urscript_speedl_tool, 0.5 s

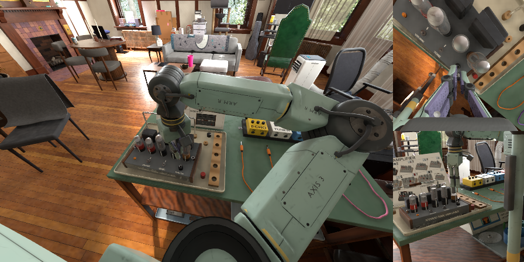R -66 372 289, -2 100 4, 85 -1 52, 5. Base. Camera 536, 0 69 72, 100 0 0

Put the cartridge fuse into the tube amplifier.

speedl(in_tool([-0.003, 0.000, 0.069, 0.00, 0.00, 0.00]), a=5)
rq_move(255)
set_base([0.000, 0.000, 0.000])
